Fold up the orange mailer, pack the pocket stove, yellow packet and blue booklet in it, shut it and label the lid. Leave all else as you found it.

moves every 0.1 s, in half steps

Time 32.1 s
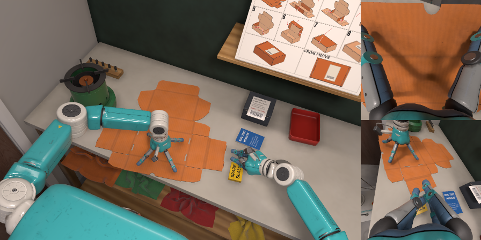C553 R552739386440550563580537547000t500520613i513500630m500524631r487500630e599706282 L482777408500600499417499444126t500605599i602500603m500398603r398500603e412709400

L499508497
L499506497
L499506497503500499500
L501506498
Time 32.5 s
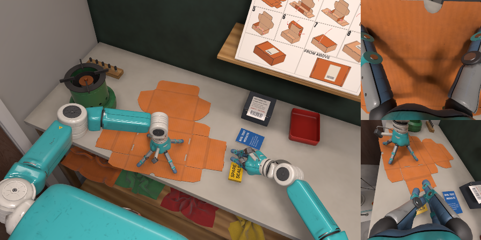C553 R552739386440550563580537547000t500520613i513500630m500524631r487500630e599706282 L482779408500600500417500444126t500605599i602500603m500398603r398500603e412710400

L501506498
L498506499
L498506499i503500496
Li504500496r496500496
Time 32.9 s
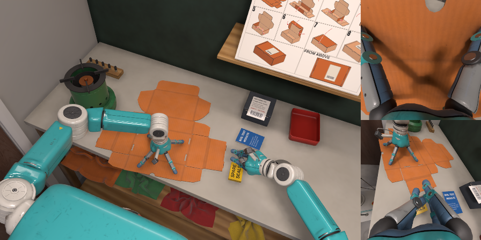C553 R552739386441550563580537547000t500520613i513500630m500524631r487500630e599706282 L483780408500600501417501444126t500605599i603500601m500398602r397500601e412711400

L500498500m500496495
L498496499i503500496r497500496
Li504500495m500496495r496500495
Li502500498m500498497r498500498
Li501500498m500499498r499500498
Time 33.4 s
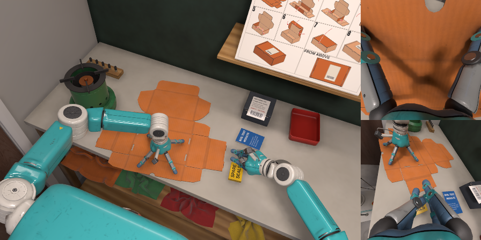C553 R552739386440550563580537547000t500520613i514500630m500524631r486500630e599706282 L482780408500600500417500444126t500605599i603500601m500396600r397500601e412710400

Lr498500498
Lm500498498
R504506509 L498504499
R512516527501500503500 L499510497
